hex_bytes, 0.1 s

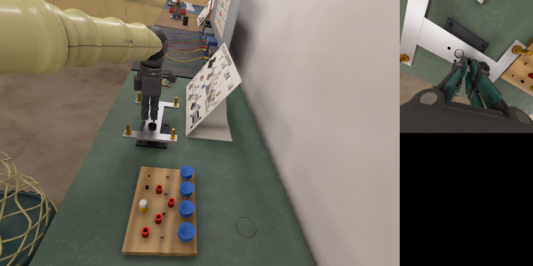R -100 421 591, -1 100 -1, 28 0 -96, 9. Camera 1390, 11 62 77, 99 -17 0

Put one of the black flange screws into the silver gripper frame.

801800817800800800FEF
